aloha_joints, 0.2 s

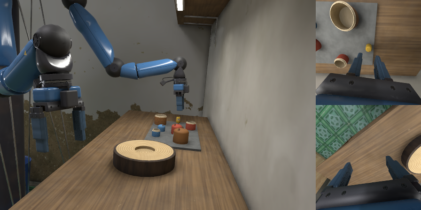R joints 24 6 112 2 -110 -9, 454 -375 118, 14 -4 -99, 24 97 0, 94. L joints 20 28 76 2 -98 -20, 594 392 90, 12 0 -99, 0 100 0, 35. Torso joints 711. Base. Camera 796 -844 309, -25 95 -17, 96 26 7
[0.348, 0.485, 1.329, 0.041, -1.706, -0.341, 0.37, 0.416, 0.112, 1.959, 0.028, -1.925, -0.165, 1.00, 0.711, 0.000, 0.000, 0.000]

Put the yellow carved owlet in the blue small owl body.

[0.347, 0.475, 1.279, 0.041, -1.645, -0.342, 0.37, 0.416, 0.112, 1.959, 0.028, -1.925, -0.164, 1.00, 0.711, 0.000, 0.000, 0.000]
